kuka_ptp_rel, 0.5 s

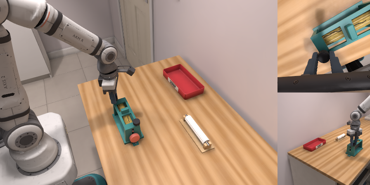R joints -13 5 133 0 41 -141, 401 77 111, 0 0 -100, -44 -90 0, 26. Torso joints 421. Base. Camera 258 -594 750, 26 69 -68, 91 -41 -7

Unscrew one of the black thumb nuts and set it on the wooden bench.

PTP_REL {A1 -1.63, A2 -1.57, A3 -1.78, A4 -0.02, A5 3.48, A6 15.79}
GRIP(0.0)
